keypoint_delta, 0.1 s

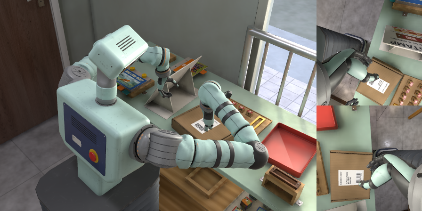R 210 971 1095, 8 66 74, -7 75 -66, 44, tips 13 11 104, 18 67 105, 4 68 105. L 65 929 1241, 70 67 26, 63 -74 23, 35, tips 13 -16 105, 18 -63 106, 3 -63 105. Base. Camera 1139, 0 63 77, 100 0 0

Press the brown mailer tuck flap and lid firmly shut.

R512472460523498498513504493t500500500i500500500 L500500500501500500501500500t500500500i499500500m500500500 B500500500
